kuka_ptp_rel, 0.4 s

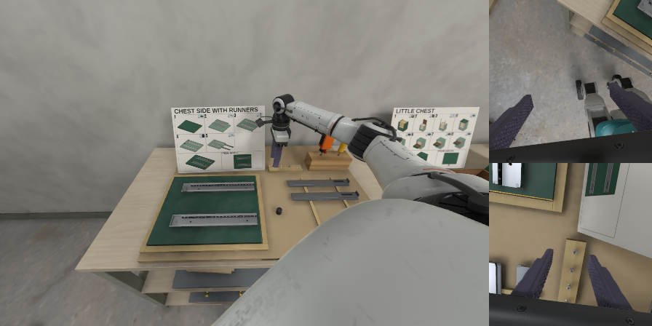R joints 60 61 -56 66 -105 91 -52, 497 -521 876, -1 1 -100, 79 -61 -1, 58. L joints 120 58 -84 120 -59 108 -112, 330 240 1146, 0 0 -100, 0 -100 0, 128. Torso joints 384. Base. Head -39 41. Camera 136 -53 1361, 59 -47 -66, -63 -78 0

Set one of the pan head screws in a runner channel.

R: PTP_REL {A1 -0.41, A2 -0.26, A3 -0.09, A4 -0.57, A5 -0.27, A6 -0.92, A7 -0.33}
R: GRIP(23.8)
L: PTP_REL {A1 -0.02, A2 -0.05, A3 -0.01, A4 -0.05, A5 -0.02, A6 0.00, A7 0.00}
